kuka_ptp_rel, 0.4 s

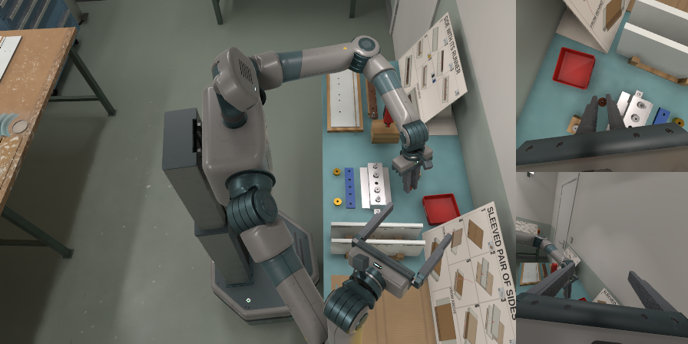R joints 34 49 42 134 -77 89 -2, 447 -366 1416, 73 67 -12, 68 -71 17, 128. L joints 80 18 -95 95 -102 69 11, 609 -39 947, 8 -22 -97, -92 -39 1, 20. Torso joints 807. Base. Camera 172 -716 2300, -6 52 -85, 99 -8 -12

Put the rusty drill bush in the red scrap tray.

R: PTP_REL {A1 0.05, A2 0.05, A3 -0.04, A4 0.05, A5 0.01, A6 -0.03, A7 0.09}
L: PTP_REL {A1 -0.93, A2 -11.42, A3 0.82, A4 -20.62, A5 -3.53, A6 -0.28, A7 16.51}
L: GRIP(0.0)
